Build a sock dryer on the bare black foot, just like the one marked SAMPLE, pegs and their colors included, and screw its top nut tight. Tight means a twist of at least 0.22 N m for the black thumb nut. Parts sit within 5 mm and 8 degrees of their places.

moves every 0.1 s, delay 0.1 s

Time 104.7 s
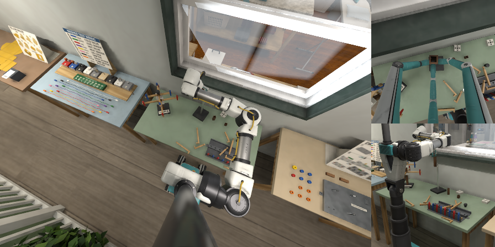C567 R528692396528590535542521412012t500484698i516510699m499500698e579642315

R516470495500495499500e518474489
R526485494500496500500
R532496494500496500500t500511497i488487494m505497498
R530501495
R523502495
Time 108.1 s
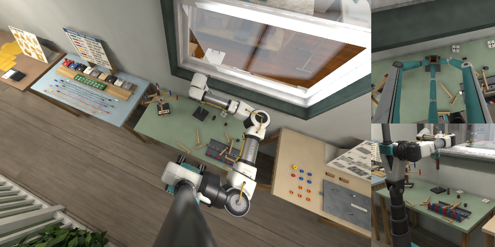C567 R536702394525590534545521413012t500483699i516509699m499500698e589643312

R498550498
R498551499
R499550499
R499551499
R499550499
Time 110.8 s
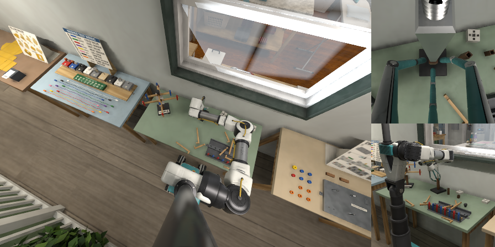C567 R536758393525590535545521413039t500471699i525514699m483509699e586673310

Rt500503500i499499500
Rt500502500m499501500
Rt500501500
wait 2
R497494497
R496488495
R493477491
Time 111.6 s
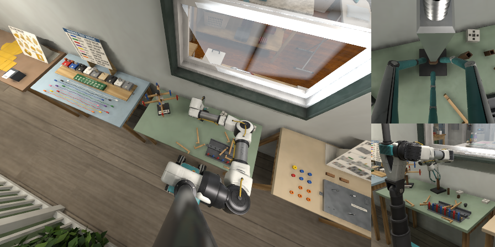C567 R536757393525590535545521413042t500473699i524514699m477513699e586673310

R490470487500501501500e507482501
R484466479502507503500e506485501
R481468472504516507500t500502500i498499500m502499500
R493479468508530512500t500505500i496498500m504498500
R512491469511541517500i496498500
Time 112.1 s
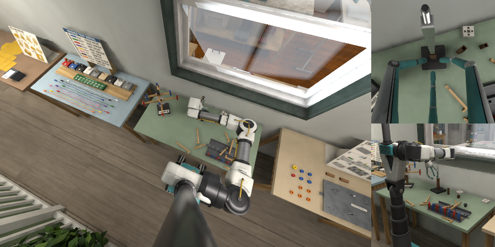C567 R531746386524591535536525410040t500474699i523513699m478513699e588668310

R539504474513549519500t500505500i496498500m504498500
R558512479513552521500t500505500i496498500m504498500
R570517483513554522500t500505500i496498500m504498500
R575519485513554522500t500505500i496498500m504498500
R577520486513554521500t500505500i496498500m504498500
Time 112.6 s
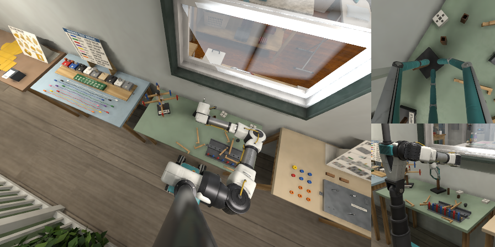C567 R548749378522591535467540415024t500483699i517510699m484510699e603678299

R578519486513554521500t500505500i496498500m504498500
R578519486513554521500t500505500i496498500m504498500
R578519486513554521500t500505500i496498500m504498500
R578519486513555521500t500505500i496498500m504497500
R578519487512555521500t500505500i496497500m504497500
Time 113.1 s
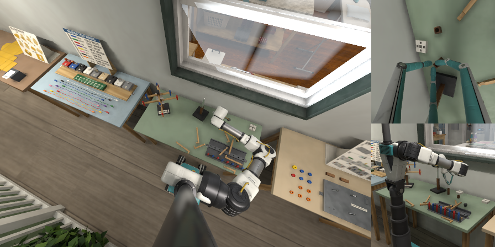C567 R578757373520592534410531468010t500491699i510506699m490506699e619689279

R578520487512555521500t500505500i496497500m504497500
R579519487512554521500t500504500i496497500m504498500
R579519486512554521500i496498500m504498500
R579519486512554521500i495497500m504497500e512508460
R578519486511555522500t500505498i495497498m505496498
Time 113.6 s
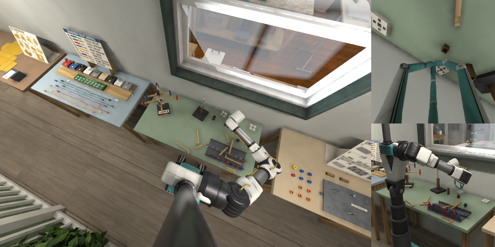C567 R608765369518592534409502541000t500495700i506504700m494504700e626696260

R578519486511555522500t500507498i494496497m506496497
R577519486511555522500i494496497m507496497
R578519486510555521500m506496497
R577519487510555521500
R576518487510554521500
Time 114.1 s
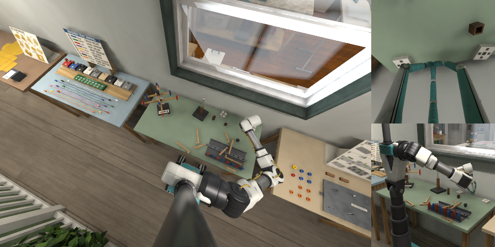C567 R639773365516593534464473589000t500496700i505504700m495504700e628699249

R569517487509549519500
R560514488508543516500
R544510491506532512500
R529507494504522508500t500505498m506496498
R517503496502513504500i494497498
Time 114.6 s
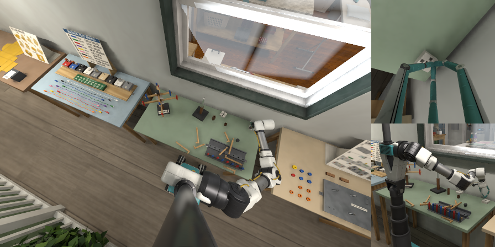C567 R663779361514593535527463589000t500496700i505504700m495504700e627702248

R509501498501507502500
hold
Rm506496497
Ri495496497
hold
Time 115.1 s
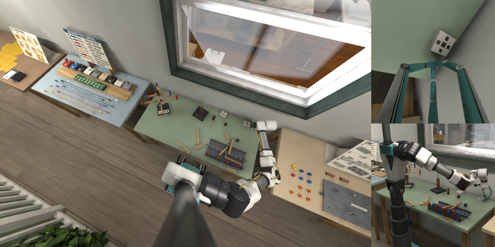C567 R666780361514593535535462586000t500496700i505504700m495504700e626702249

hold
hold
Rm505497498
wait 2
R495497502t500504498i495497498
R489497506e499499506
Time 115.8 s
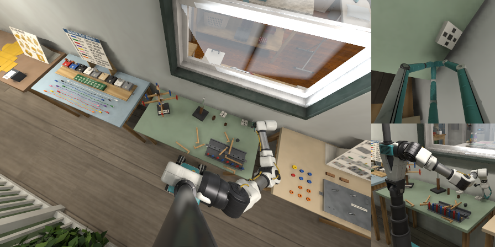C567 R666780361514593535535462586000t500496700i506504699m495504700e626702249

R479497514e496501511
R470498521
R463498526
R461498527
R467498523
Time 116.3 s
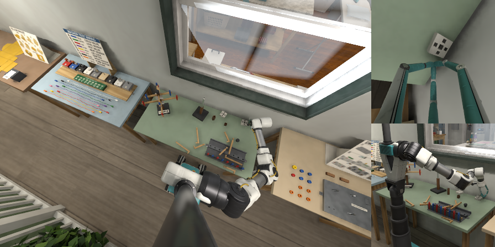C567 R657780367514593535535462586000t500496699i505504700m495504700e624703252

R476498516
R485498509
R492498504
hold
hold
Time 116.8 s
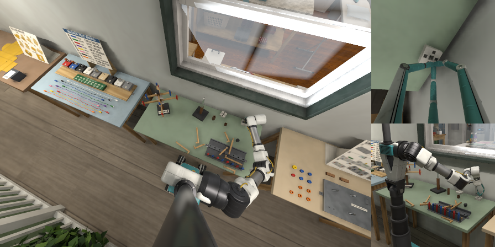C567 R650780372514593535535462586000t500496699i505504700m495504700e621705257

R498499500
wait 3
R496503501
R494508503
R493512503
R495513501
